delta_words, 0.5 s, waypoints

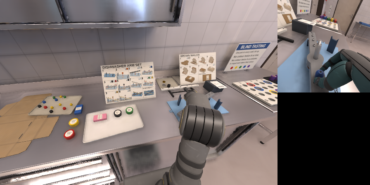R 392 499 517, 2 87 49, 100 -3 1, 8, tips 13 25 104, 13 53 106, 5 37 56. Base. Camera 565, 0 61 80, 100 0 0

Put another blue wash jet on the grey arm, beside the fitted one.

R up 1 near 1 open 3t500497500i500502500m500500500 B500500500
